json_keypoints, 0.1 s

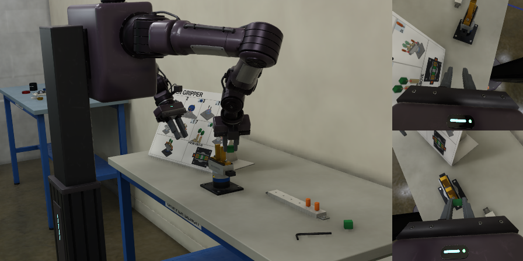R 379 -83 155, 22 49 -84, 91 -41 0, 22. L 350 208 145, 14 -56 -82, -97 -26 1, 24. Base. Camera -551 -1636 621, 45 86 -22, 88 -47 -5
{"right": {"points": [352.3, -142.6, 255.5, 360.0, -74.9, 154.5, 397.9, -91.9, 154.6]}, "left": {"points": [332.4, 275.0, 242.9, 328.6, 202.6, 144.8, 370.7, 214.0, 144.5]}, "base": [0.0, 0.0, 0.000]}

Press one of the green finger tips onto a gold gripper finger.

{"right": {"points": [364.6, -122.7, 280.7, 366.9, -57.1, 179.7, 386.9, -60.9, 179.8]}, "left": {"points": [332.3, 275.1, 243.0, 328.6, 202.8, 144.9, 370.7, 214.1, 144.6]}, "base": [-0.1, -0.1, 0.000]}
